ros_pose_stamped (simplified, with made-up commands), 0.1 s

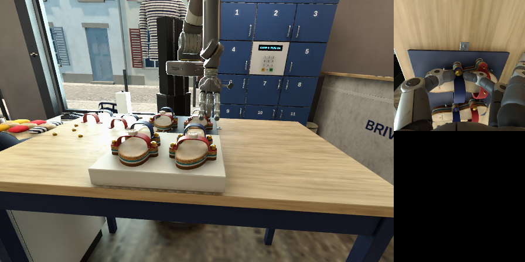R 414 -212 54, 9 -11 -99, 65 -74 14, 16, tips 0 -21 158, 30 123 158, 0 18 160, -30 121 160. Base. Camera 932 -823 284, -65 67 -36, 71 70 3
pose: {position: {x: 0.4143, y: -0.2117, z: 0.0537}, orientation: {x: 0.933, y: 0.353, z: 0.024, w: 0.066}}
gripper: {position: 0.0156}
thumb: {thumb_x: 0.0000, thumb_y: -0.0207, thumb_z: 0.1581}
index: {index_x: 0.0303, index_y: 0.1233, index_z: 0.1583}
middle: {middle_x: 0.0000, middle_y: 0.0182, middle_z: 0.1602}
ring: {ring_x: -0.0303, ring_y: 0.1210, ring_z: 0.1603}
base: {forward: 0.0000, left: 0.0000, turn_left: 0.000}

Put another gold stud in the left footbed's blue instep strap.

pose: {position: {x: 0.4136, y: -0.2124, z: 0.0716}, orientation: {x: 0.933, y: 0.353, z: 0.024, w: 0.066}}
thumb: {thumb_x: 0.0000, thumb_y: -0.0209, thumb_z: 0.1583}
index: {index_x: 0.0303, index_y: 0.1244, index_z: 0.1577}
middle: {middle_x: 0.0000, middle_y: 0.0183, middle_z: 0.1602}
ring: {ring_x: -0.0303, ring_y: 0.1263, ring_z: 0.1560}
